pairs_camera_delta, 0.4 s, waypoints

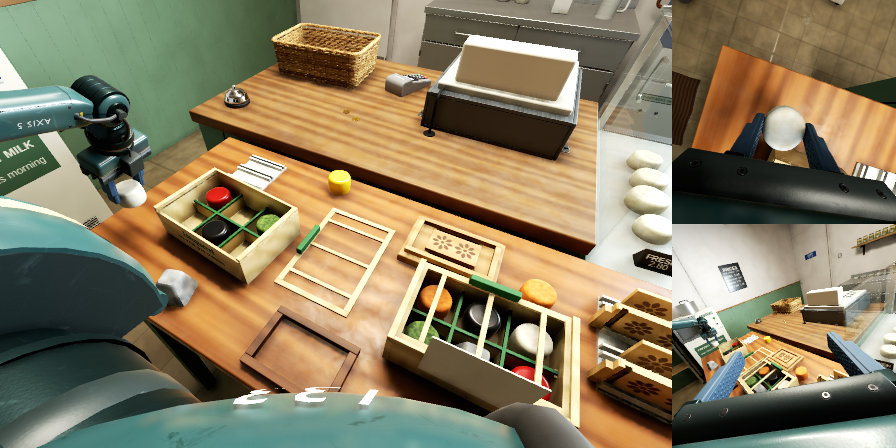R 472 96 173, -36 -62 70, 93 -22 28, 110. L -431 -74 668, -30 56 77, 40 -66 64, 52. Base. Head 30 46. Camera 1399, 0 -70 -72

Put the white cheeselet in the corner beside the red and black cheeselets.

R: position x=+0 y=+0 z=+0 | L: position x=+60 y=-13 z=-20 rotation rx=-0.2 ry=-11.6 rz=-12.1 grip=-3 | base forward=+0 left=+0 turn_left=+0.0
